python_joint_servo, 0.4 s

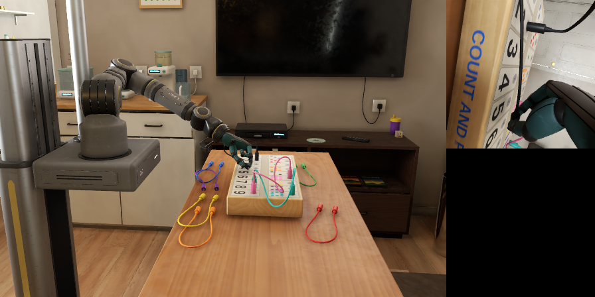R joints -103 77 -67 123 26 7 3, 459 113 82, 29 -74 -60, 93 37 0, 1, tips 13 31 104, 13 51 105, 6 38 53. Torso joints 577. Base. Camera 508 -1112 465, -9 96 -26, 100 10 0
arm.servo_j([-1.797, 1.349, -1.170, 2.145, 0.455, 0.125, 0.053])
arm.gripper.move(0.001)
arm.move_thumb(0.013, 0.031, 0.104)
arm.move_index(0.013, 0.051, 0.105)
arm.move_middle(0.006, 0.038, 0.053)
torso.move(0.577)
base.move(0.000, 0.000, 0.000)

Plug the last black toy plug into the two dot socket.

arm.servo_j([-1.778, 1.262, -1.227, 2.149, 0.412, 0.133, 0.002])
arm.gripper.move(0.000)
arm.move_thumb(0.015, 0.046, 0.098)
arm.move_index(0.016, 0.034, 0.098)
